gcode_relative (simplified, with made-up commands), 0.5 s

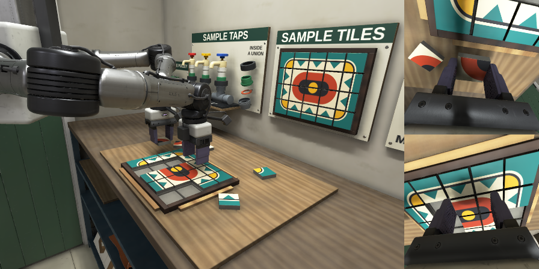R 563 -187 70, 3 1 -100, 54 -84 1, 60. L 446 -34 70, 0 -1 -100, -83 -55 0, 47. Base. Camera 556 -833 352, 4 95 -32, 100 -3 2

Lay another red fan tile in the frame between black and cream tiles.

T1 G91 G1 X115.1 Y-5.5 Z1.5 A3.9 B-6.8 C-7.5 S59.9
T2 G91 G1 X29.7 Y-60.6 Z2.8 A0.1 B0.2 C0.5 S38.0
